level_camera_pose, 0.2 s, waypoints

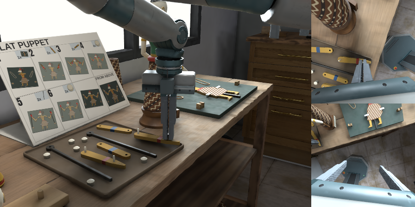R 390 80 914, 0 100 0, 84 0 54, 128. L 34 327 747, 0 100 0, 99 0 -17, 4. Base. Camera 365, 0 31 95, 100 0 0
R598520478500600500584500554128 L508582437500600500599500483004 B500500500

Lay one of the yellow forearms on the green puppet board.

L509574437500600500599500483000
